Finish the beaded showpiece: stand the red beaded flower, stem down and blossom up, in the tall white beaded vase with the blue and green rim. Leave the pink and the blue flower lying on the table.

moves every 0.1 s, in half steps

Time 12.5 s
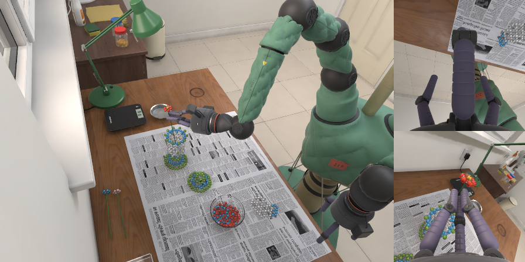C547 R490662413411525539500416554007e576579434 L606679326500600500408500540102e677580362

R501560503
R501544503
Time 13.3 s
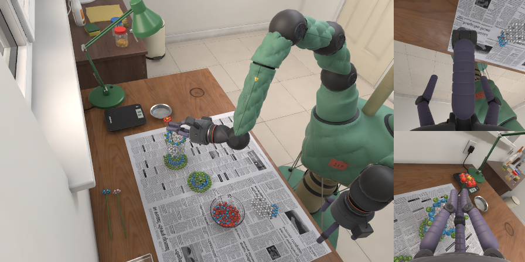C547 R489674413411525539500416554007e571586431 L606679326500600500408500540102e677580362

R502496501500500500510
R502496501500500500509
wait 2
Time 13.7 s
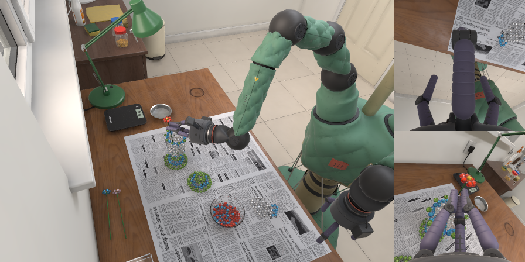C547 R489674413411525539500416554009e571586431 L606679326500600500408500540102e677581362

hold
hold
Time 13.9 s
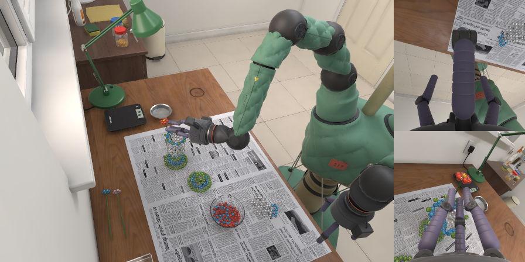C547 R489674413411525539500416554017e571586431 L606679326500600500408500540102e677581362

R504496500
R515492496
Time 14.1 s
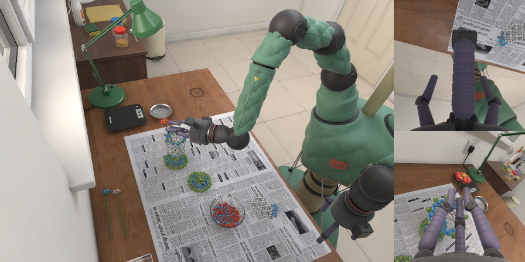C547 R489674413411525539500416554017e571586431 L606679326500600500408500540102e677581362

R529488488500500500506
R550480480
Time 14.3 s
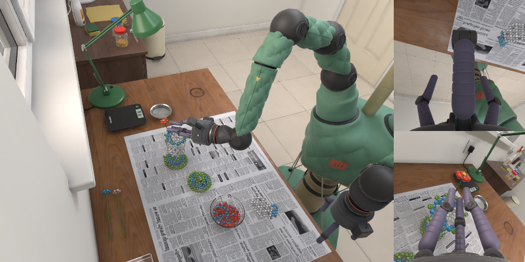C547 R492673412411525539500416554017e572586431 L606679326500600500408500540102e677581362

R571472472502500501531
R587460464
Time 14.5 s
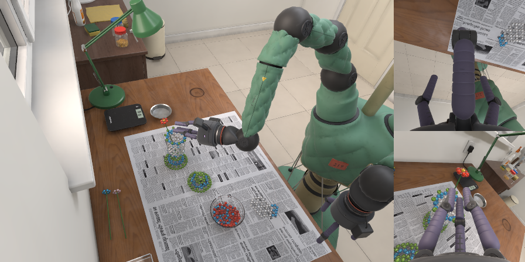C547 R498671409411525539500416554019e574584430 L606679326500600500408500540102e677581362

R597452461499500502540
R592448463499500502540
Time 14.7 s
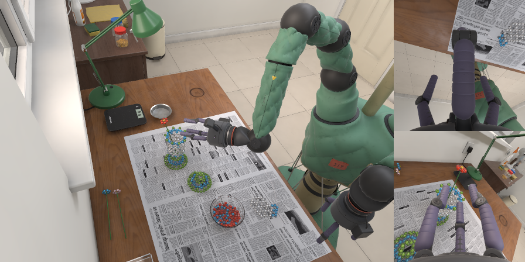C547 R506667406411524538500416554050e578581429 L606679326500600500408500540102e677581362

R581450469500500500532
R553464479
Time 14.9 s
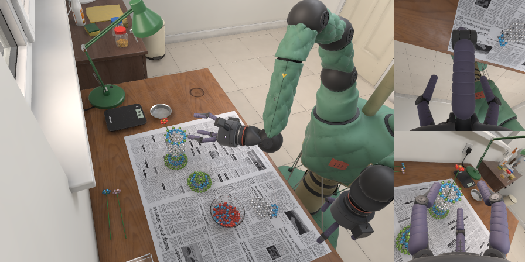C547 R512664403411524538500416554072e581577428 L606679326500600500408500540102e677581362

R528478490
hold
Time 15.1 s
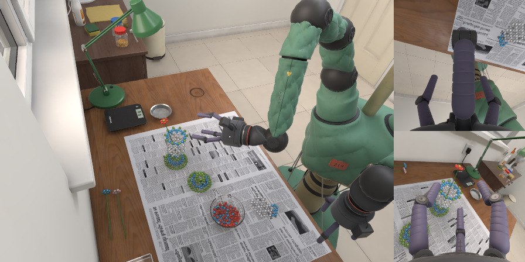C547 R514662403411525538500416554072e583576428 L606679326500600500408500540102e677581362

hold
hold
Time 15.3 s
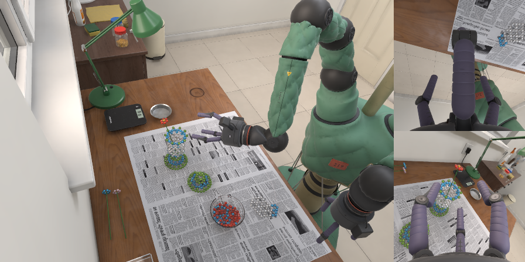C547 R514662403411525538500416554072e583576428 L606679326500600500408500540102e677581362

hold
hold
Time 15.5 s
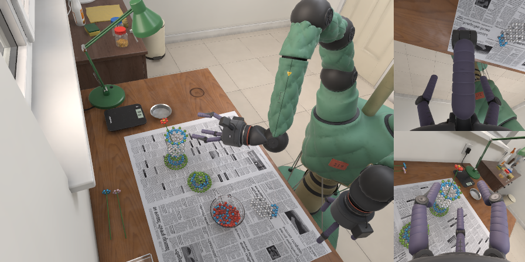C547 R514662403411525538500416554072e583576428 L606679326500600500408500540102e677581362

hold
hold
